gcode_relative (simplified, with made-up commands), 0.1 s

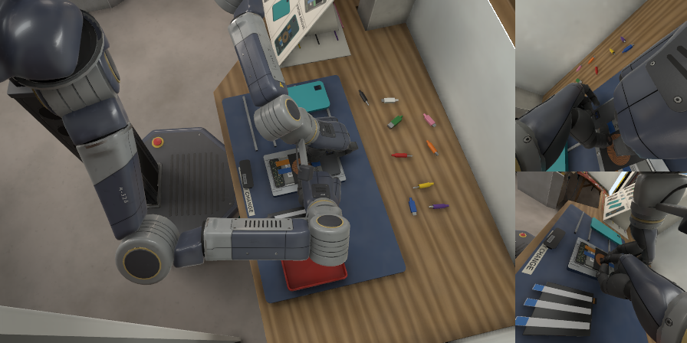R 434 -288 28, 0 11 -99, 8 99 11, 0, tips 33 78 95, 29 110 121, 5 40 64, -10 38 58, -22 37 54. L 485 -197 31, 0 0 -100, -99 -17 0, 24, tips 16 -20 106, 17 -74 108, 6 -44 74, -10 -40 66, -22 -39 59. Base. Camera 342 -577 920, -2 37 -93, 100 -5 -4

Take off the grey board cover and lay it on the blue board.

T2 G91 G1 X-0.1 Y0.4 Z-3.3 A0.0 B0.0 C0.0 S23.9
